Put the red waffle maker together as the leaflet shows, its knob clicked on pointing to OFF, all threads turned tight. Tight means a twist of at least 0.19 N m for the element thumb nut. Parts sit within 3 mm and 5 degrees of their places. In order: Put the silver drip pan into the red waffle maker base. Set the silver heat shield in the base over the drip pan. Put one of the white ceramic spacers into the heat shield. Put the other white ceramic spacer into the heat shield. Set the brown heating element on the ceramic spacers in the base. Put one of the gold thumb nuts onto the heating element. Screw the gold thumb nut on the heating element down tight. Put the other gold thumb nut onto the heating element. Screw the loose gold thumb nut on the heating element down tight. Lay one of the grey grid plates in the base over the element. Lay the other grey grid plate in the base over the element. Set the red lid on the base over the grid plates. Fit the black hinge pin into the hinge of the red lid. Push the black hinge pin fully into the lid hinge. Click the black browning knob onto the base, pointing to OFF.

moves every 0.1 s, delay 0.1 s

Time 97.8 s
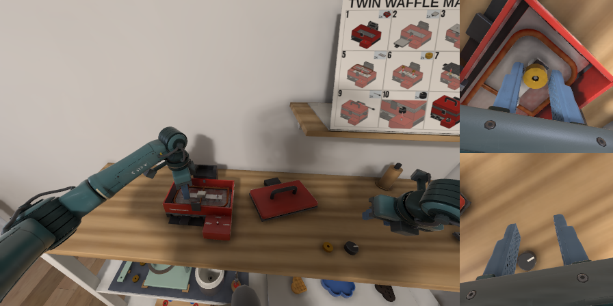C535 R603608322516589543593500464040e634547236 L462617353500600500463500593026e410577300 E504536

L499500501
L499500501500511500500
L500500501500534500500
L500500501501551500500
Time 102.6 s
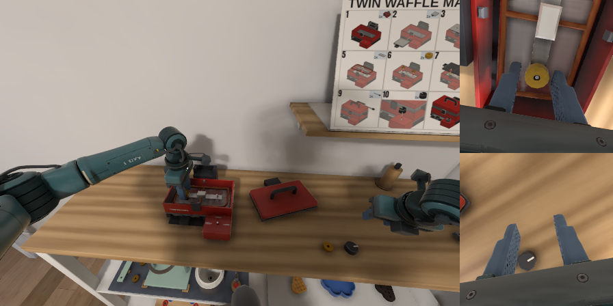C535 R603608322516589543593500464040e634547236 L462617353501600501495501400035e404563303 E504536

L500500500499445500500
L500500500499445500500
L500500500499444500500
L500500500499445500500
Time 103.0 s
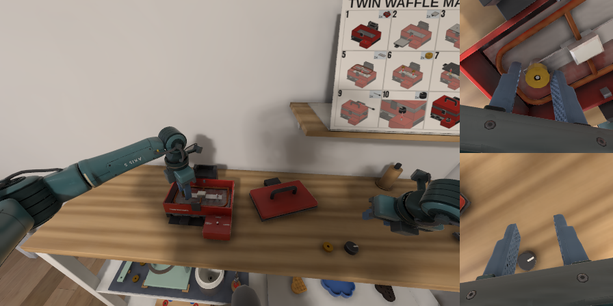C535 R603608322516589543593500464040e634547236 L462617353500600500571500429035e405565303 E504536

L500500500499445500500
L500501500499445500500
L500500500500445500500
L500500500499447500500e504510498
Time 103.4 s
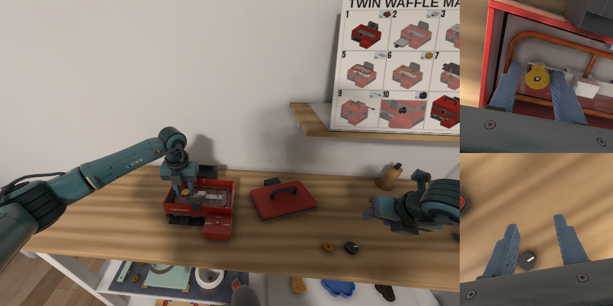C535 R603608322516589543593500464040e634547236 L462617353500600500600500505035e406568302 E504536

L500500500499466500500
L500500500500487500500
L500500500
hold
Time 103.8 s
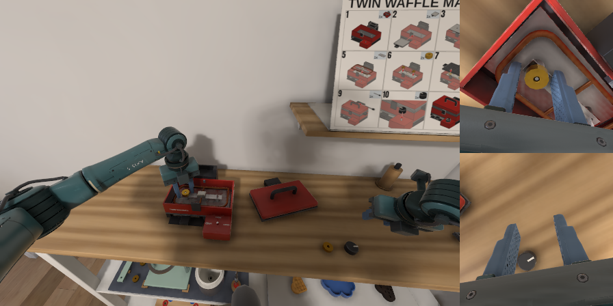C535 R603608322516589543593500464040e634547236 L462617353500600500589499545035e406571302 E504536

L500500500500501501488
hold
L500500500500500500500
hold
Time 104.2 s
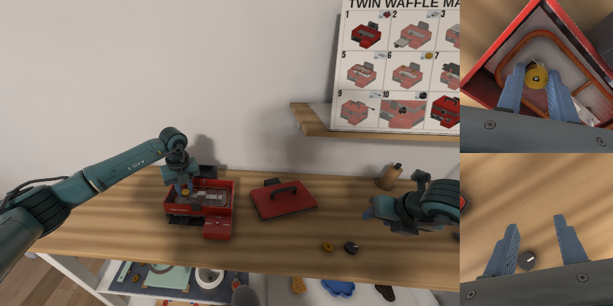C535 R603608322516589543593500464040e634547236 L462617353500600501590500544025e407571302 E504536

L499500500500502500500
L500500500500518500500
L500500499500538500500
L500500499501547500500
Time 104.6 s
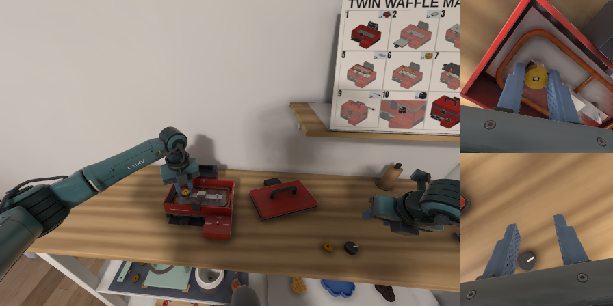C535 R603608322516589543593500464040e634547236 L462617353500600500596500527025e407570302 E504536

L501500499501549500500
L501500500501549500500
L501500500500549500500
L501500500501549500500
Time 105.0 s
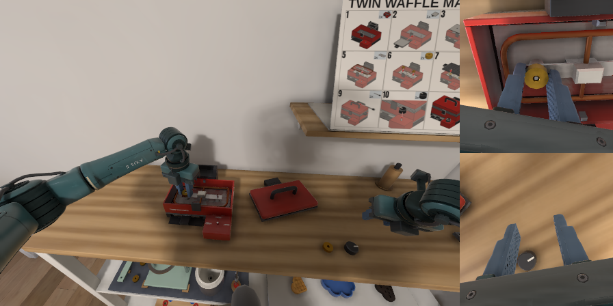C535 R603608322516589543593500464040e634547236 L463617353500600501589500455025e406567302 E504536

L501500500501548500500
L501500500501549500500
L501500500501549500500
L501500500501549500500
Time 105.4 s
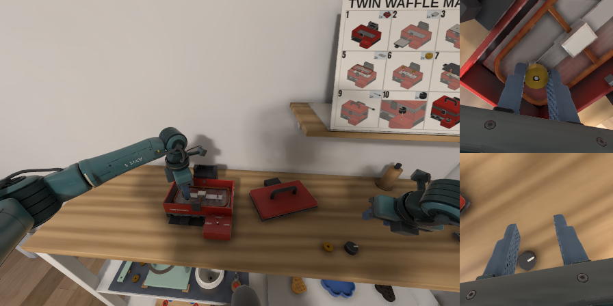C535 R603608322516589543593500464040e634547236 L463618353500600501535501406025e405565303 E504536

L501500500501547500500
L501500500501530500500
L501500500500511500500
hold
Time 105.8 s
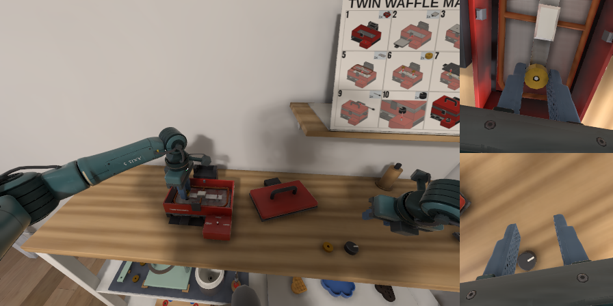C535 R603608322516589543593500464040e634547236 L463618353501600501482501402025e404563303 E504536

hold
L501500500500500500490
L501500500500500500490
L501500500500500500490
hold
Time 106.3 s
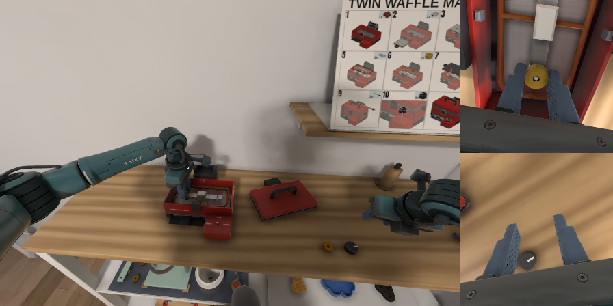C535 R603608322516589543593500464040e634547236 L463618353500600501481501402025e404563303 E504536

L501500500501501500500
L501500500501512500500
L501500500501525500500
L501500500501529500500
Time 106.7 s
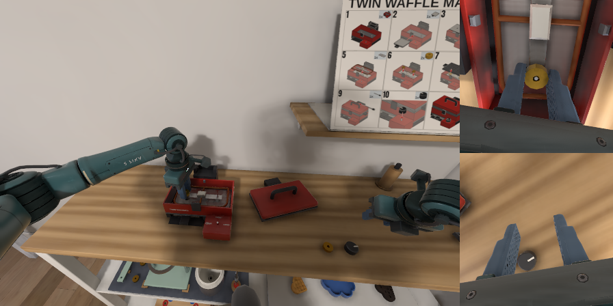C535 R603608322516589543593500464040e634547236 L463618353500600501468501405024e404563303 E504536

L501500500501528500500
L501500500501524500500
L501500500501520500500
L500500500500492500500
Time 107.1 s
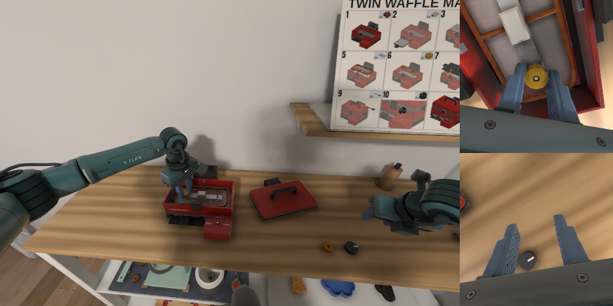C535 R603608322516589543593500464040e634547236 L463618353500600500435500424024e404562304 E504536

hold
hold
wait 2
L500500500500502500500
L500500500500505500500
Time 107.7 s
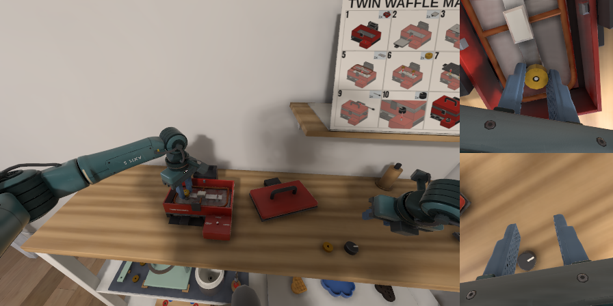C535 R603608322516589543593500464040e634547236 L462618353500600501443500418024e404562304 E504536

L500500500500508500500
L500500500500508500500
L500500500500505500500
hold
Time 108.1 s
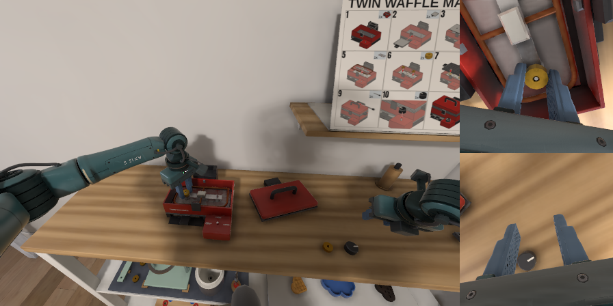C535 R603608322516589543593500464040e634547236 L462618353500600500436500423024e404562304 E504536

hold
R500500500500500500508 L500500500500501500511
hold
hold
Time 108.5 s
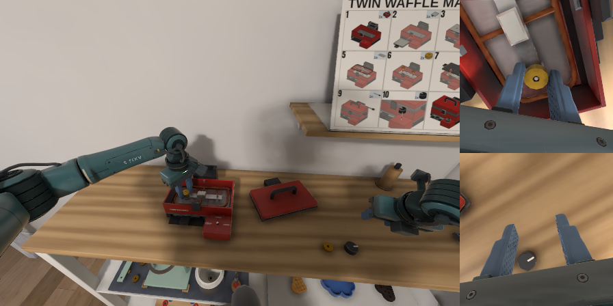C535 R603608322516589543593500464048e634547236 L462618353500600500435500424031e404562304 E504536

hold
R493501498500498500500 L501491500
R482502494499495500500 L502476501500499499500
R468504489499491500500 L498463501501493495500
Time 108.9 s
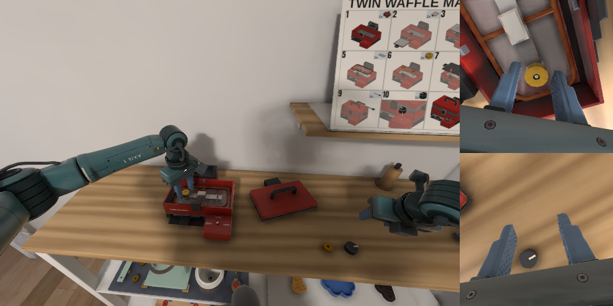C535 R600608322515589543594500467048e634547236 L463615353500600500435500424035e404561304 E504536

R456505485499488500500 L491458499502484490500
R451506483499487500500 L483463498501477487500
R450509483499486500500 L477476497500472485500
R460513488499488500500 L473487495499470484500
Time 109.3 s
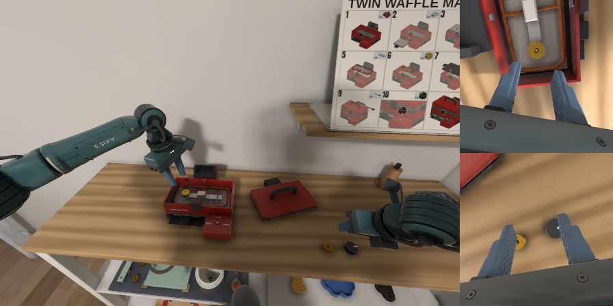C535 R581611316508589544599500484048e633551241 L458598353515599505459511409035e397556300 E504536

R476518495499493501500 L471492494497471484500
R489516499 L470495494495472484500
R497508500500499500500 L470498495494472484500
L472499495494475486500
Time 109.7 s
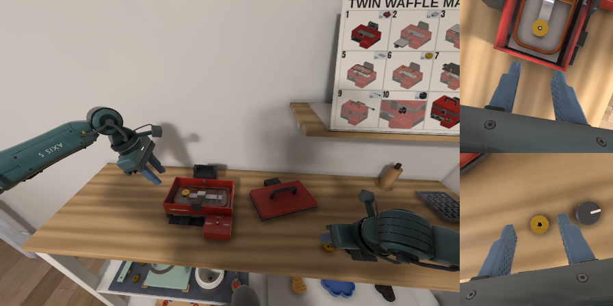C535 R572617313503590544600500493048e631556247 L445595350536593511505510401035e382556286 E504536

L478499496494481488500
L487500498496488492500
L494500499
hold
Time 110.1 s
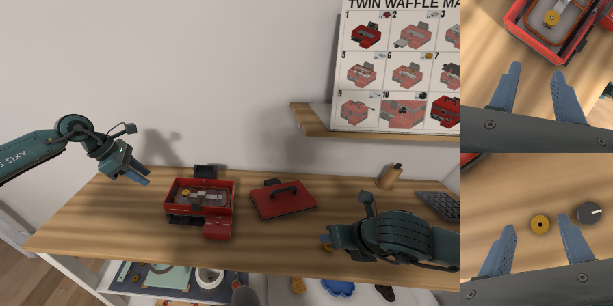C535 R572617313503590544600500494048e631556247 L437595349546587515531500405035e375555275 E504536

hold
hold
R501513501
R501524501
R501527502
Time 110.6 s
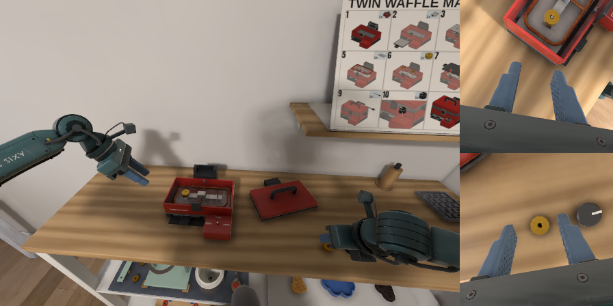C535 R572619314503590544600500494048e631557247 L437595348546588515531500405035e375555275 E504536

R500522503e498505505
R500513502
hold
hold
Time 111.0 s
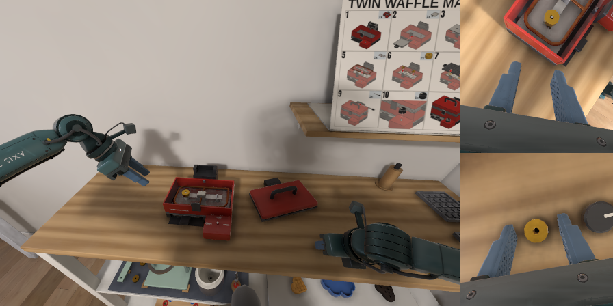C535 R572629315503590544600500494048e630560249 L437595348546588515530500405035e375555274 E504536

hold
R500499500500500501460
R500500500500500501460
R500500500500500500460
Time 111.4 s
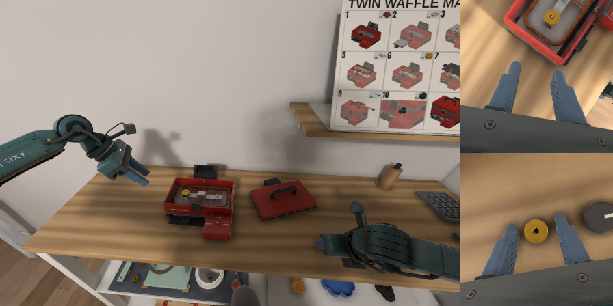C535 R572629315502590544600501494038e630560248 L437595348546588514530500405035e375555274 E504536

R500500500500500499467
hold
hold
R498492500
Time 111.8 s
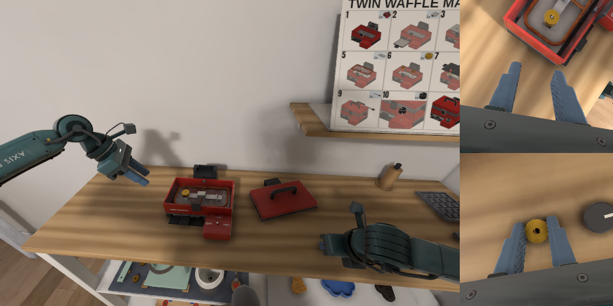C535 R572629315503590544600500494025e630560249 L437595348546588514530500405035e375555274 E504536

R496479500
R486469502
R469466504500499500500
R456469509500498500500
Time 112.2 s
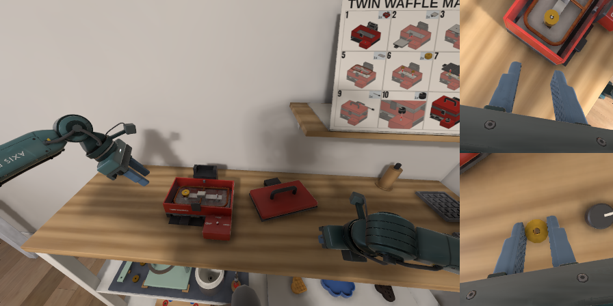C535 R568619315503590544600500494025e630559250 L437595348546588515530500405035e375555275 E504536

R451474515500497500500 L500501501
R450479521499497500500e467509555
R451484526500496500500e462505552 L500500500
R452489531500495500500e460504546
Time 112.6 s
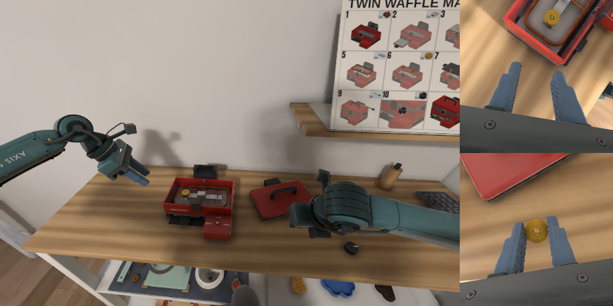C535 R546608323501590543600500498025e618563272 L437595349546588514530500405035e375555275 E504536

R453494535500494500500e459503540
R454497537501494500500e458502534
R453499536501494501500e458501529
R451500533501495501500e454499527
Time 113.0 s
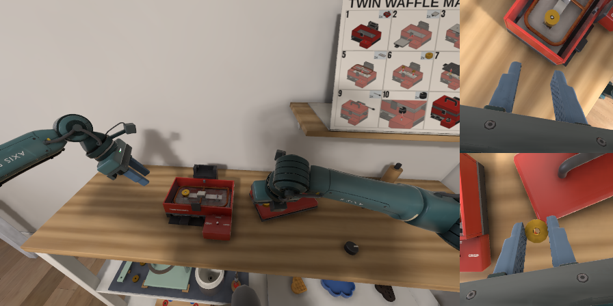C535 R525605338497590543600500507025e600565290 L437595348546588515530500405035e375555275 E504536

R449501529501495500500
R447502524501495500500
R445502518501496501500
R453506511
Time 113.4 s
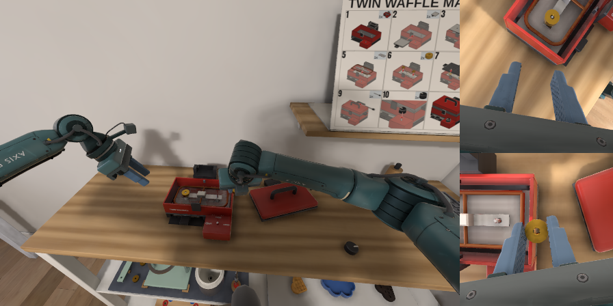C535 R503606350494590543599500514025e579564301 L437595348546588514530500405035e375555275 E504536

R468512505
R483513502
R494507501500499500500
R499502500
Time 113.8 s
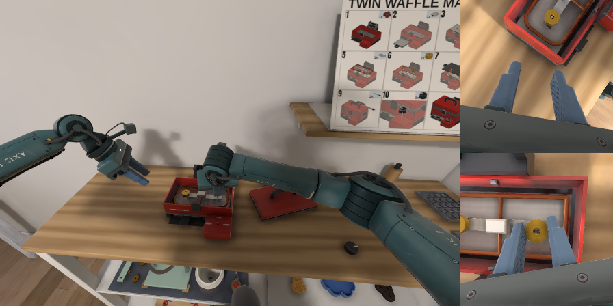C535 R490610352493590543599500515025e565566303 L437595348546588514530500405035e375555275 E504536

hold
hold
R500501500
R500503500
R500505501
